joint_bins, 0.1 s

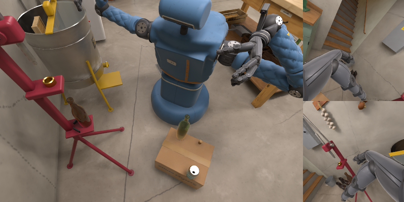R joints 65 95 43 123 -78 99 -70, 438 -378 1064, 65 59 -48, 65 -76 -4, 96, tips 17 -13 122, 29 106 124, 6 107 125, -18 107 121. L joints 114 70 -15 144 86 -96 137, 497 243 999, 58 -75 -33, -76 -64 10, 96, tips 17 13 122, 29 -106 124, 6 -107 125, -18 -107 121. Torso joints 9. Camera 978 211 1353, -52 -28 -81, -47 88 -1

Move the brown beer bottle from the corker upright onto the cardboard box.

123 126 123 134 118 124 132 255 128 128 128 128 128 128 128 128 128 128 128 128 128 128 128 128 128 128 128 255 128 128 128 128 128 128 128 128 128 128 128 128 128
